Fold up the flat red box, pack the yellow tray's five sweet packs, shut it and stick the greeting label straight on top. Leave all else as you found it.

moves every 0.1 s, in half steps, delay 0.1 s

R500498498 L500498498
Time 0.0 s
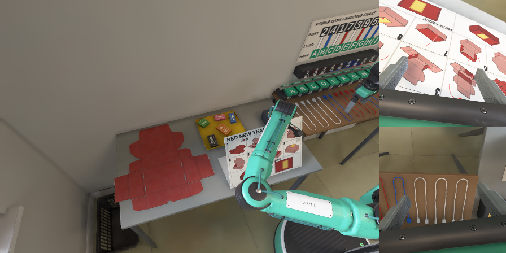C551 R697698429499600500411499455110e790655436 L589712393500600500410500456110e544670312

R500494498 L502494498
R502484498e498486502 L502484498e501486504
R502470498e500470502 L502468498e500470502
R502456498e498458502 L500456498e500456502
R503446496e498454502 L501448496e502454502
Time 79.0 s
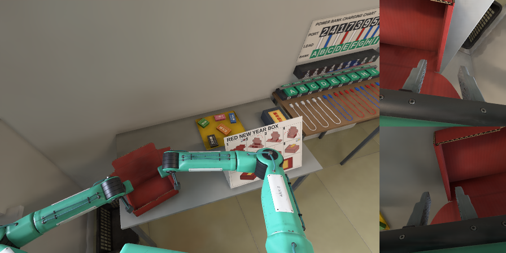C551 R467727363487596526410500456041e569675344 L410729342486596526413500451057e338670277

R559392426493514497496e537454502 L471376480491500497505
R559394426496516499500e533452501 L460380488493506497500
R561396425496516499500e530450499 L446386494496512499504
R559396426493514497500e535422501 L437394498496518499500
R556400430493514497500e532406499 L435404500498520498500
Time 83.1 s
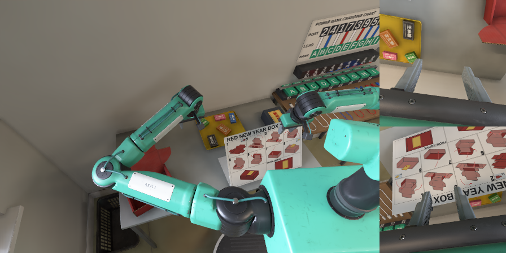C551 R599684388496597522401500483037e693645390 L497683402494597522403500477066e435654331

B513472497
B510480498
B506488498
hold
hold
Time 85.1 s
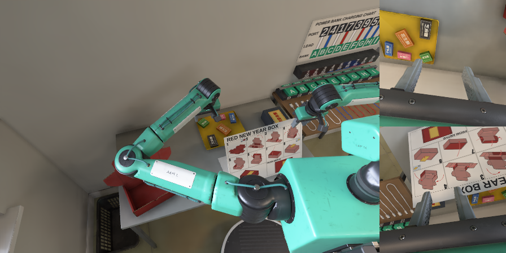C551 R611684394497597522401500484037e704645394 L509684409495597522403500478066e444654337

E616515
E585511
hold
hold
hold
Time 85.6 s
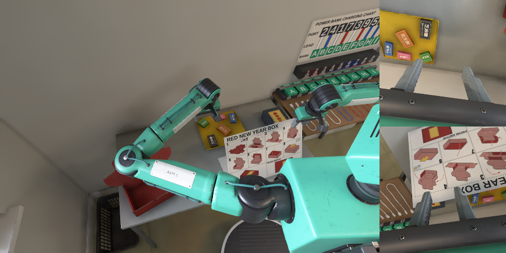C551 R611684394497597522401500484037e704645394 L509684409495597522403500477066e444654337

hold
hold
hold
hold
L501518507
L499542520
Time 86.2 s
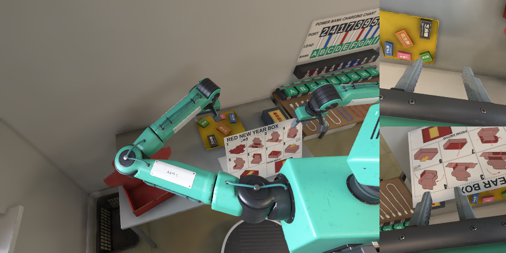C551 R611684394497597522401500484037e704645394 L509685410495597522403500477066e444654338

L496572535
L495596546500502500500
L495612552
L501616550
L515618542e520538535
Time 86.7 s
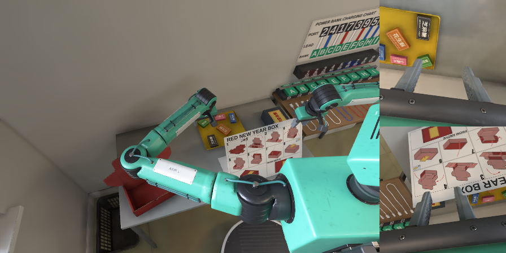C551 R611684394497597522401500484037e704645394 L508711422495598521402500478066e447663342

L536616535e527542543
L551614528501502502500e533546551
L557614522
L554608517
L547596512
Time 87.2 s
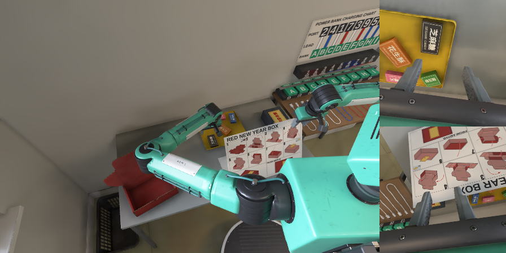C551 R611684394497597522401500484037e703645394 L519741430495598521402499479066e455675354

L534570505
L520544501
L510520499
hold
hold
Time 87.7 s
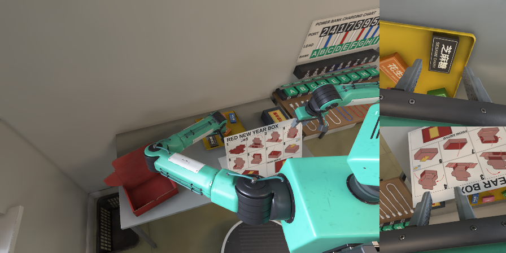C551 R611684394497597522401500484037e703645394 L524753431495598522402500479066e459681357

hold
hold
hold
L502496499
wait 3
L501516502
L503534503
L504548505e514516509
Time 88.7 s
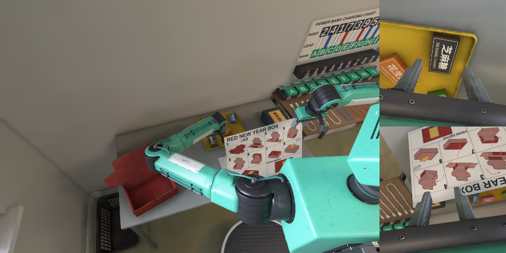C551 R611684394497597522401500484037e703645394 L524756431495598522402500479066e460682357

L504548505e514516509
L501538502e511514506
L503524497
L502510499
hold
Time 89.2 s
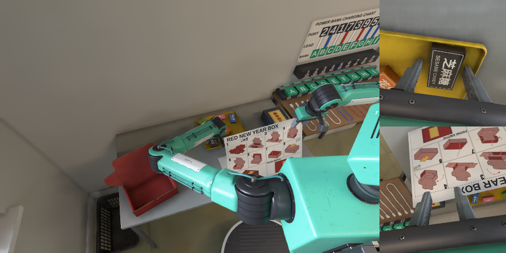C551 R611684394497597522401500484037e703645394 L525765432495598521402500479066e462685358

L500498497
L500498497500500500473
L502498499
L502498499
hold
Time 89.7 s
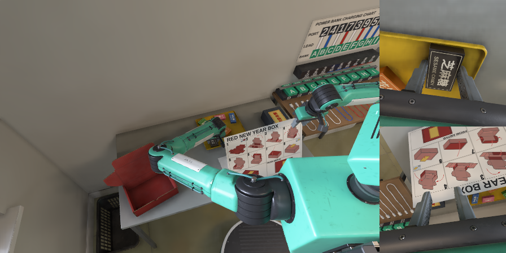C551 R611684394497597522401500484037e703645394 L524765432495598521402500479047e462685358

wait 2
L502484499500500500490
L500464497
L488440492
L470426484500496500500
L438422472500492500500
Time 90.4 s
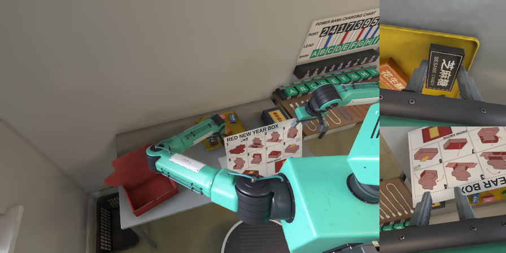C551 R611684394497597522401500484037e703645394 L521755431495597522403500478047e458681355

L412428457500488500500
L396440445500486500500
L395454435500486500500
L409470417500488500500
L428482399500488500500
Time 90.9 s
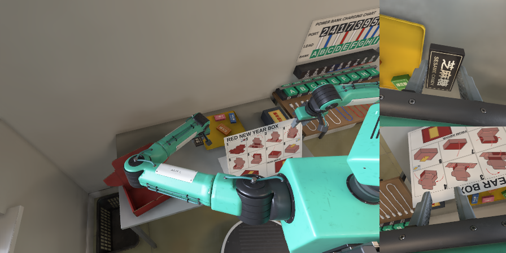C551 R611684394497597522401500484037e704645394 L496741415493597521406500467047e444668332

L444488381500490500500
L455492372500490500500
L457494371498490501500
L451496376498490501500
L432496392500492500500e505432390
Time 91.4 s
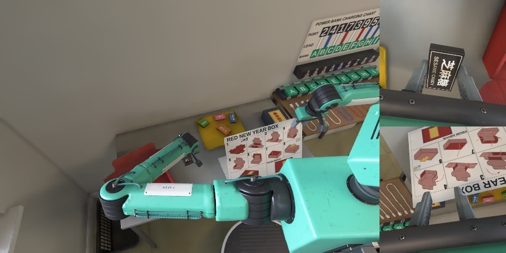C551 R611684394497597522401500484037e704645394 L482740383490597521409500458047e438651301

L411496407499494498500e513436390
L395496425499494498500
L383498435
L377498440500496503500
L377496440500494503500e522460446
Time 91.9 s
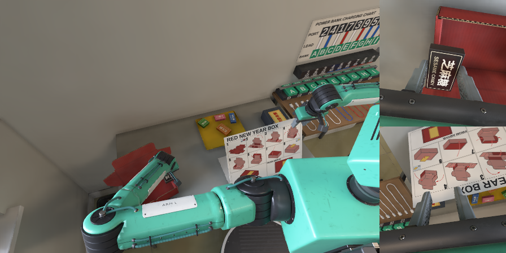C551 R611684394497597522401500484037e704645394 L453739364490597520411500454047e443634277

L381500439e520472456
L388506444500496500500e513482470
L414530456
L444554472
L475580487
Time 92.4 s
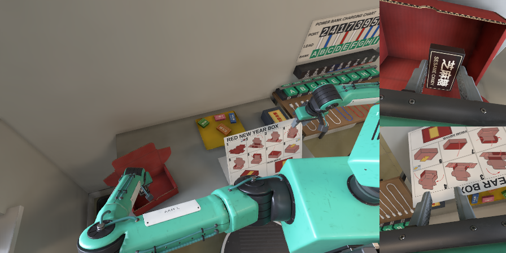C551 R611684394497597522401500484037e704645394 L428746352490598520413501451047e445631271

L493590495
L503580497
L503560497
L503536497
L503518497501500502510
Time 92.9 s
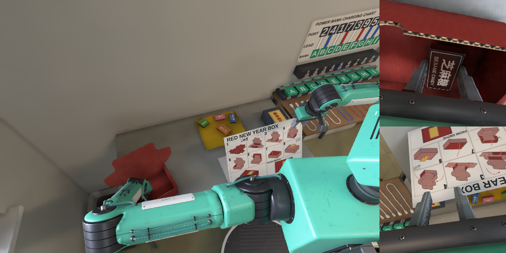C551 R611684394497597522401500484037e704645394 L427765351489598519413500451047e441638282

hold
hold
hold
L503478497
L503452497e509484471
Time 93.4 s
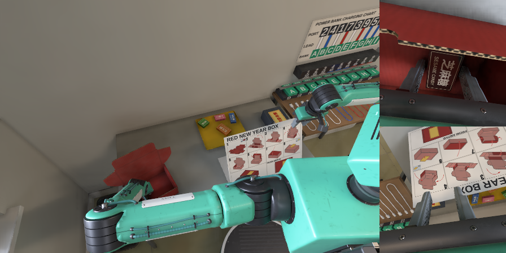C551 R611684394497597522401500484037e704645394 L427765351489597520413500451057e441638282

L505420496500498500500e518470447
L509398495
L521396500
L537412513
L566444530500498500500
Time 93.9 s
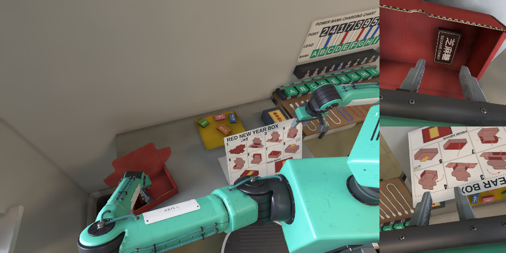C551 R611684394497597522401500484037e704645394 L431741352489597520413500451057e446629269

L595476545e490516516
L614496555499498498500e479534537
L618500559502496499500e475542554
L619502558502496499500e474550568
L621502559500496500503
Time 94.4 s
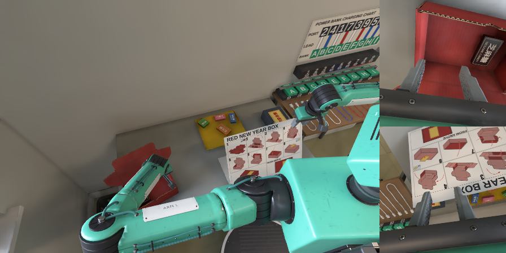C551 R611684394497597522401500484037e704645394 L459739366488597519415500448057e442637279

L616502563500496500500
L606500573500496500504
L587500591502494499500
L569502610502494499505
L557502623500494500500
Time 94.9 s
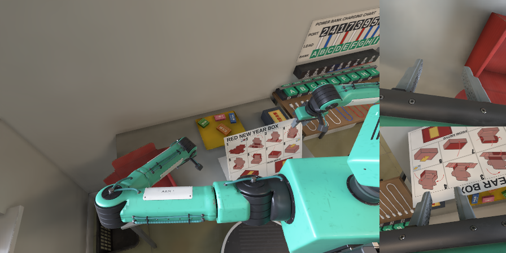C551 R611684394497597522401500484037e704645394 L484740388488597519417500444069e438655307

L552502630500492500500
L555502627501492502500e533556633
L563504618501492502500e545548631
L582506601501492502500
L601512582502494499500
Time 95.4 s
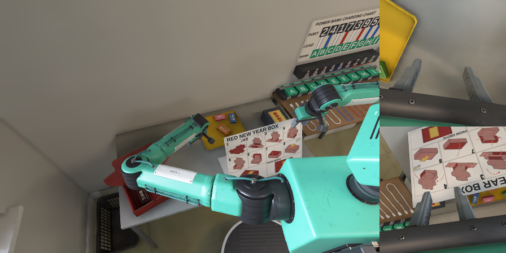C551 R611684394497597522401500484037e704645394 L500741420486598517422499438069e448671341

L615514572503494500500
L622516567501494502500
L626518563501494502500e591540604
L622518561503492500500e597534596
L614522555502494499500e596530583
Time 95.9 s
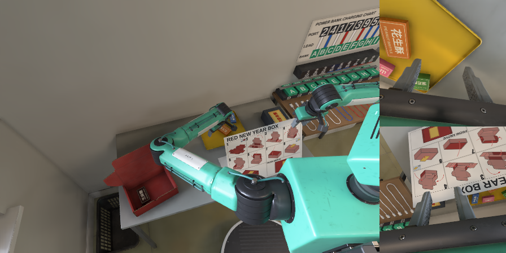C551 R611684394497597522401500484037e703645394 L532746438485597516426500433069e470682369

L600526548500494500500e590528567
L573522535e570520547
L545516522503498500500
L519508510
hold
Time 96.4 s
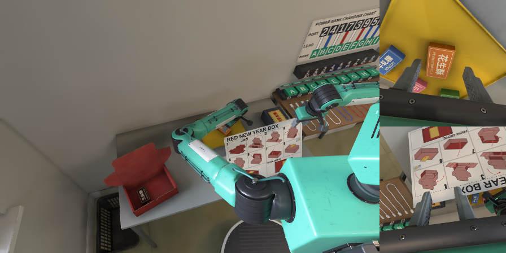C551 R611684394497597522401500484037e703645394 L549752447484597516428500430069e485687380

hold
L500498497
L499500498
L494508505
L489518512
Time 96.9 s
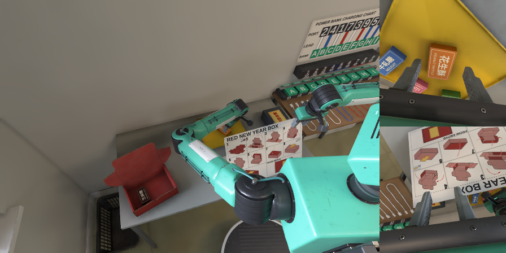C551 R611684394497597522401500484037e703645394 L548753448484597516428500431069e485687380

L483530520
L480538526
L485540519
L491534511500502500500
L495524504
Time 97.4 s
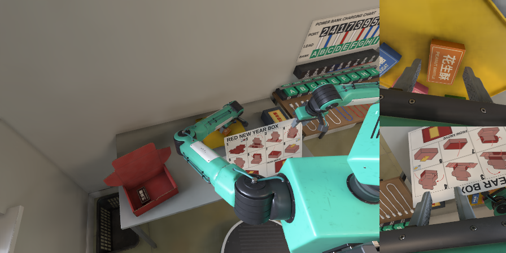C551 R611684394497597522401500484037e703645394 L544762453484597516428500431069e487691380

L500516500
hold
hold
hold
L500498497500500500474
hold
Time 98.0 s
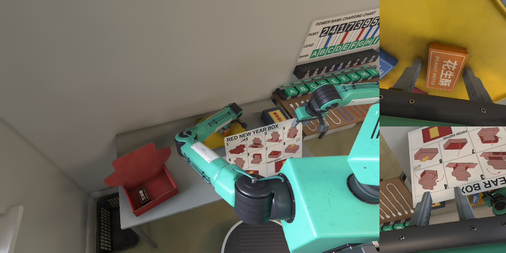C551 R611684394497597522401500484037e703645394 L544765453485597516427500431069e488692379

hold
hold
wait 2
L500484500
L497466497
L485444489e476472497
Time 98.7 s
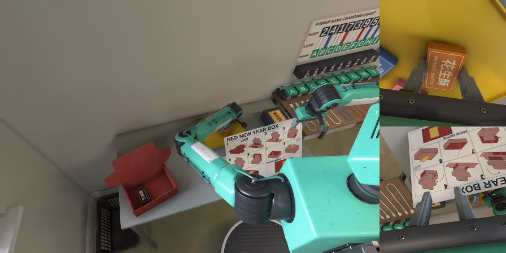C551 R611684394497597522401500484037e703645394 L544762453485597516427500431051e487691379

L469434474e456464486
L438434453500504500500e430464463
L412444436500506500500e411466440
L395456425500506500500e403466422
L391464420497506500500e408466413
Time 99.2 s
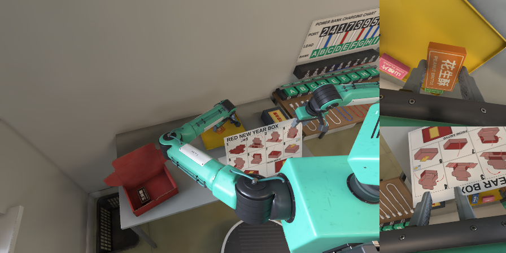C551 R611684394497597522401500484037e703645394 L526747441485597518425501434051e467681367

L391470420497506500500e415464405
L392476419498506501500e421458399
L395480413500506500500
L403482407500506500500
L421486394498506501500
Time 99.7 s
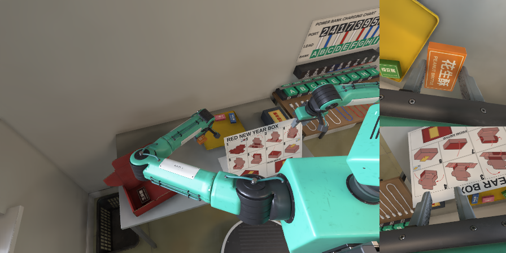C551 R611684394497597522401500484037e704645394 L498741419487597518421501439051e446670338

L439490381498508501500
L451492373500508500500
L455494369499508498500
L451494373497508500500
L440494382498506501500
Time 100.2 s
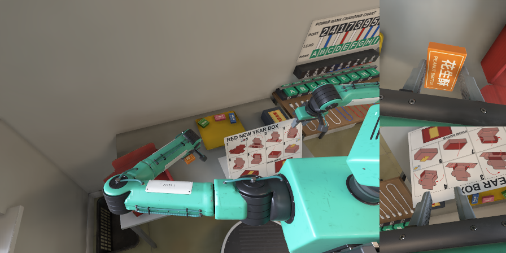C551 R611684394497597522401500484037e704645394 L483740386488597519417500445051e438654305

L419496404500506500500
L399498423500506500500e514432398
L385500438500506500500e519444412
L386504448500506500500
L406526459
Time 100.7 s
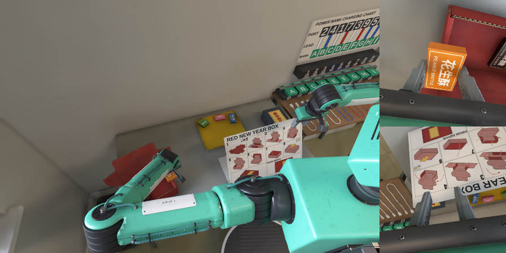C551 R611684394497597522401500484037e704645394 L456740367489597520414501450051e442637280

L435550471498502501500
L468578485
L492590494
L503580497
L503560497
